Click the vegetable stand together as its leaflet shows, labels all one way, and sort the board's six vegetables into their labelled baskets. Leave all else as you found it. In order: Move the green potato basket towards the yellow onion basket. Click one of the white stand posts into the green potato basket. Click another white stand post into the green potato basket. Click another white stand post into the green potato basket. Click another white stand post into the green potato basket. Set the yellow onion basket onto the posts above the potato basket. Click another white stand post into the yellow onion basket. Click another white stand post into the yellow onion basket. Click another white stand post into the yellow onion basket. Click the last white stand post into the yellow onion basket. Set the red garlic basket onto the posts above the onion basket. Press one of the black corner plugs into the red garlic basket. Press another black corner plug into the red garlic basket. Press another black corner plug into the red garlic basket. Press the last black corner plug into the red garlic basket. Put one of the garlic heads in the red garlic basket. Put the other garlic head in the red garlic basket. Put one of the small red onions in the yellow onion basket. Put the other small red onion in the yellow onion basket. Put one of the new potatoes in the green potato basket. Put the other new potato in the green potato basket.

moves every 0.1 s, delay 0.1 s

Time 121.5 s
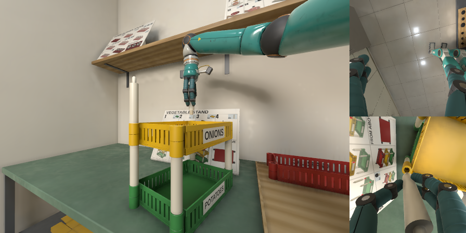C500 R515488376500600500463500407011t500486644i512513646m488513646e567453327 L384495153500600500571500570126t500575645i512426647m488426647e435454100 E455500

R501501500
hold
hold
hold
R501506502496500500500
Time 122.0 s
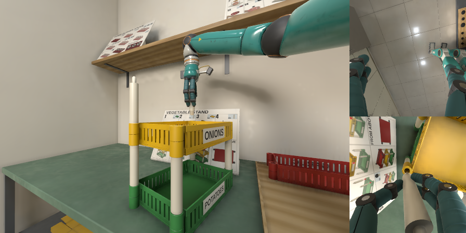C500 R515488376500600500463500407011t500486644i512513646m488513646e567453327 L384495153500600500571500570126t500575645i512426647m488426647e435454100 E455500

R501511503492500501500
R501513503493500501500
R501511502
R501510500499500500500
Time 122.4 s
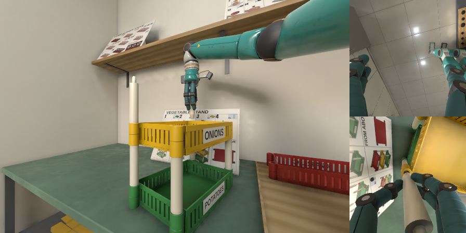C500 R515493377499600491463491407011t500486644i512513646m488513646e565455328 L384495153500600500571500570126t500575645i512426647m488426647e435454100 E455500

R501510499
R500512500
R500514501
R500515500
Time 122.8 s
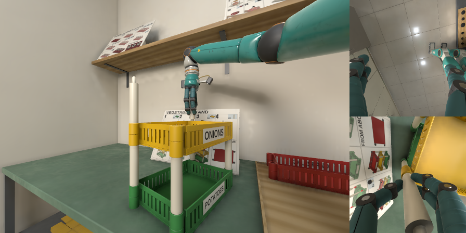C500 R515498377498600491463491408011t500486644i512513646m488513646e566457329 L384495153500600500571500570126t500575645i512426647m488426647e435454100 E455500

R500514500
R500514500t500526486i500479490
hold
R500508500
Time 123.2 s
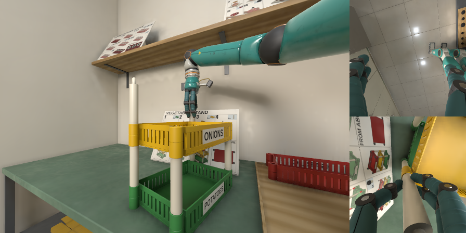C500 R515499378498600492463491408010t500486644i512513646m488513646e567457329 L384496153500600500571500570126t500575645i512426647m488426647e435454100 E455500

R500502500
R500499500
R500496499
R500496499
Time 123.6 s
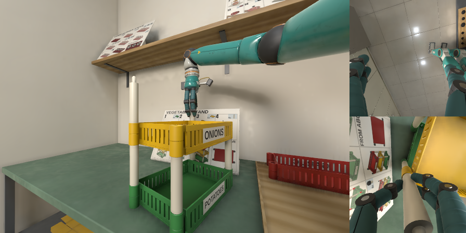C500 R515498377499600491463491408011t500486644i512513646m488513646e566457329 L384495153500600500571500570126t500575645i512426647m488426647e435454100 E455500

hold
hold
R499499500
Rt500520491i500484493m500484493
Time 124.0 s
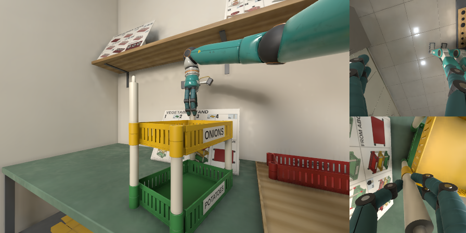C500 R515497377499600491463491408011t500486644i512513646m488513646e566457329 L384495153500600500571500570126t500575645i512426647m488426647e435454100 E455500

R500502500t500507497i500494498m500495498
R500504500t500499500i500501500m500501500
Rt500498500i500502500m500502500
Rt500497500i500503500m500503500
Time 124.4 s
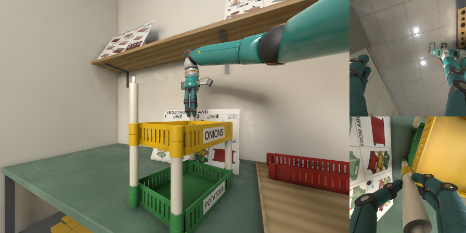C500 R515498377499600491463491408015t500483645i512515646m488515646e566457329 L384495153500600500571500570126t500575645i512426647m488426647e435454100 E455500

Rt500497500i500504500m500504500
R500498500t500490500i500511500m500511500
R500483500502500499500i500509500m500509500
R499465499504500499500t500495501i500506500
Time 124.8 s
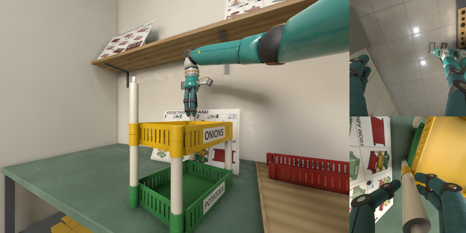C500 R515495377499600492463492407031t500475645i512523646m488523646e566456329 L384495153500600500571500570126t500575645i512426647m488426647e435454100 E455500

R498450496506500499500t500499501
R496445492508500498500e493475492
R488455476e499474490
R479473458501500500500e505478490 Le500500500
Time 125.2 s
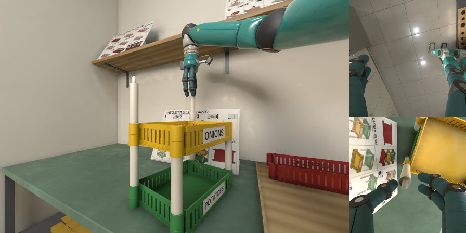C500 R512473370501600502463502407037t500472646i512525646m488525646e564446326 L384495153500600500571500570126t500575645i512426647m488426647e435454100 E455500

R474494448497500501500e509489493
R472506444495500501500t500503499e507497497
R472512444e503499499
R472512444499500501500
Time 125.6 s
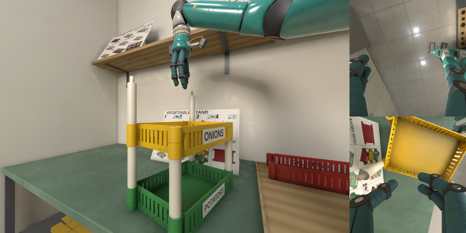C500 R502474349501600498463498407034t500474645i512525646m488525646e566443324 L384495153500600500571500570126t500575645i512426647m488426647e435454100 E455500

R472511445501500501500
R474511448
R479509458500500500500
R485507471
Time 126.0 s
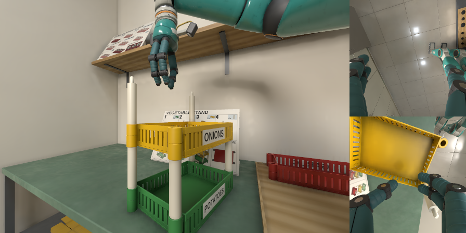C500 R491479327501600500463500407034t500474645i512525646m488525646e563442324 L384496153500600500571500570126t500575645i512426647m488426647e435454100 E455500

R492504485500500501500
R498501495
hold
hold
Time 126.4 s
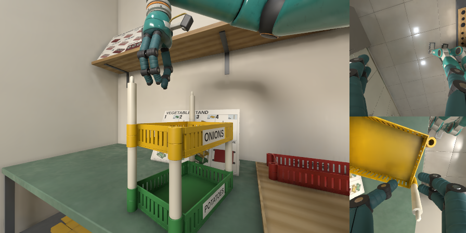C500 R489480323500600500463500407034t500474645i512525646m488525646e562442324 L384495153500600500571500570126t500575645i512426647m488426647e435454100 E455500

B499500499
B492497489
B480492472
R504500499500500500500 B469489456
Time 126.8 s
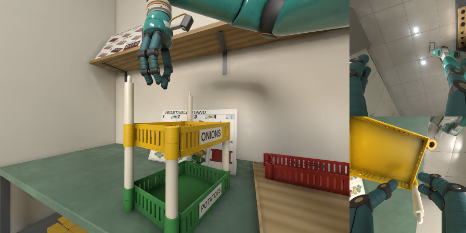C500 R489480323501600500463500407034t500474645i512525646m488525646e559442325 L384496153500600500571500570126t500575645i512426647m488426647e436454099 E455500

R506499499 B463487448
B465487451
B474490463
B487495481
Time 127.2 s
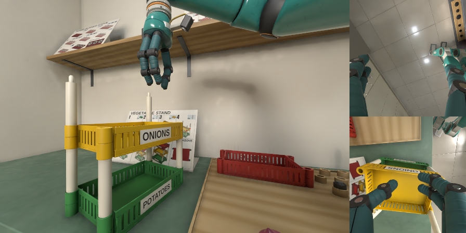C500 R489480323500600500463500407034t500474645i512525646m488525646e559442325 L384495153499600500571500570126t500575645i512426647m488426647e434454100 E455500

R495501501 B492496487
B485492477
B473485460
B465480449
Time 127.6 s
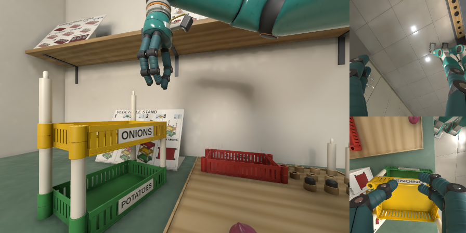C500 R489480323501600500463500407034t500474645i512525646m488525646e563442323 L384496153501600500571499570126t500575645i512426647m488426647e436454100 E455500

B465480450
B473484461
B486492479
hold
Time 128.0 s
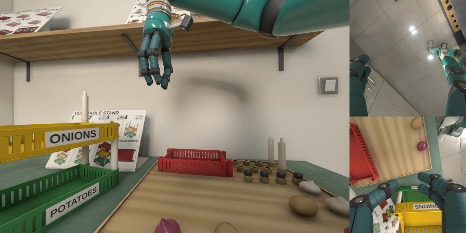C500 R489480323500600500463500407034t500474645i512525646m488525646e561442324 L384495153499600500571500570126t500575645i512426647m488426647e434454100 E455500

hold
hold
hold
hold
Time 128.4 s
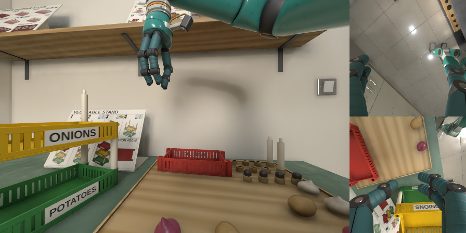C500 R489480323500600500463500407034t500474645i512525646m488525646e562442324 L384496153500600500571500570126t500575645i512426647m488426647e435454100 E455500

hold
hold
hold
hold
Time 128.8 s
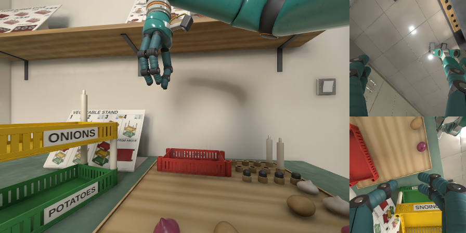C500 R489480323500600500463500407034t500474645i512525646m488525646e562442324 L384496153500600500571500570126t500575645i512426647m488426647e435454100 E455500

hold
E508511
E523530
E536547
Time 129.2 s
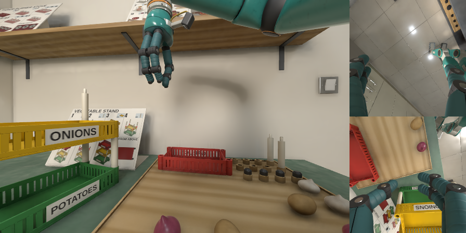C504 R495478323500600500458500409034t500474645i512525646m488525646e567440320 L381494158500600500575500567126t500575645i512426647m488426647e429452103 E458504

E536548
hold
hold
hold
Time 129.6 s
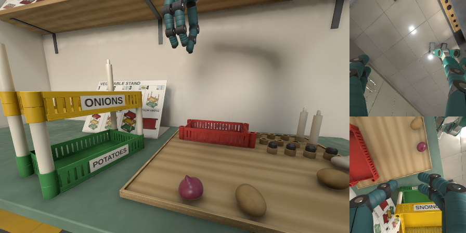C512 R505474322500600500449500414034t500474645i512525646m488525646e576436312 L375490170500600500581500559126t500575645i512426647m488426647e417448110 E464512

hold
hold
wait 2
R515505504
R532510508500501500500
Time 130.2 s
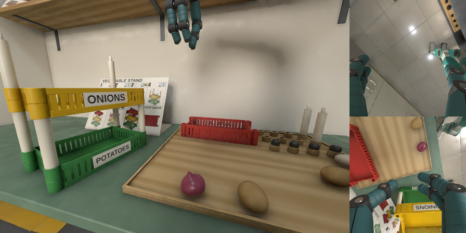C512 R510475323500600500449500414034t500474645i512525646m488525646e579437311 L375490170500600500581500558126t500575645i512426647m488426647e417448110 E464512

R547514512500502500500
R555517514500502500500
R559518515500502500500
R560518516500503500500
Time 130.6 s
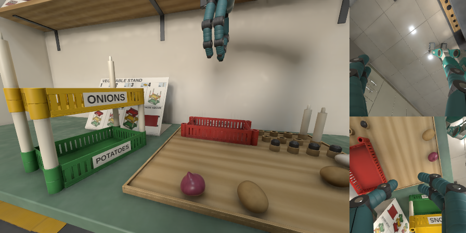C512 R533482330500600500446500416034t500474645i512525646m488525646e599443304 L375489170500600500581500558126t500575645i512426647m488426647e417448110 E464512

R560518516
R560518516500502499500
R560518516499502499500
R560519516500503499500
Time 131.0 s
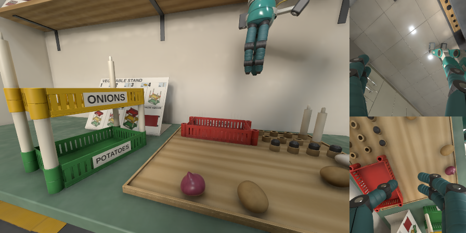C512 R560491337500600499443499418034t500474645i512525646m488525646e615448292 L375489170500600500581500558126t500575645i512426647m488426647e417448110 E464512

R560519516
R561518515500502500500e519508476
R560518515500503500500e515509481
R560518516
